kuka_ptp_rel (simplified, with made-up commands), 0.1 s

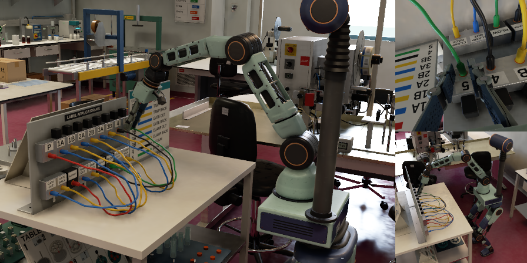R joints -2 29 -14 79 15 46 -17, 701 -69 207, 46 0 -89, -1 100 -1, 26. Torso joints 318. Base. Camera -333 1477 678, 42 -87 -26, -89 -45 3

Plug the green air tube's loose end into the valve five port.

PTP_REL {A1 -0.79, A2 -1.22, A3 -0.72, A4 0.17, A5 -1.03, A6 1.26, A7 1.22}
